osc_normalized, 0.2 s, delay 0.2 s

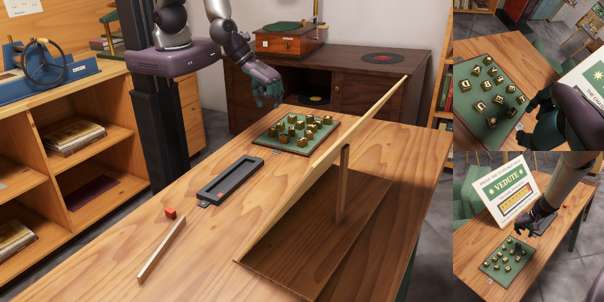R 496 -80 133, 0 0 -100, 96 29 0, 19, tips 15 23 124, 16 71 125, 6 44 74, -10 40 67, -21 39 60. Base. Camera 1025 -912 528, -57 67 -48, 79 61 -9

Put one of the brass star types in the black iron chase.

[-0.011, 0.055, -0.111, -0.003, -0.002, 0.444, 0.59, 0.000, 0.000, 0.000, 0.000, 0.000, 0.000, 0.000, 0.000, 0.000, 0.000, 0.000, 0.000, 0.000, 0.000, 0.000, 0.000, 0.000, 0.000]
